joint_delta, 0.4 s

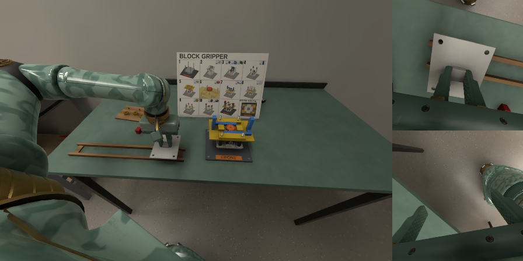R joints 111 78 -74 125 158 -138 15, 387 -350 198, 1 0 -100, -100 5 -1, 110. L joints 115 69 -105 133 122 -101 120, 393 279 72, 0 0 -100, -43 90 0, 21. Torso joints 231. Base. Head 29 46. Camera 184 39 446, 61 33 -72, 48 -88 0

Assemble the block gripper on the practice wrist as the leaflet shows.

R500500500500500500499500 L606393534412674421550479 B500500500 E500500
